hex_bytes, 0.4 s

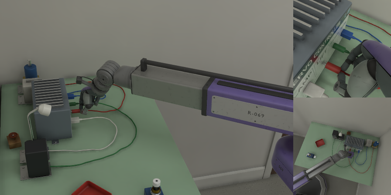R -195 914 1225, -29 91 -29, -30 21 93, 0, tips 17 37 105, 19 56 103, 7 32 73, -8 30 66, -17 31 59. Base. Camera 961, 3 56 83, 100 -5 0

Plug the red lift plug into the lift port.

80C7FA7FF800800800FFF8038107F17FF7F37F88008008008008008008057FF7F2800800800
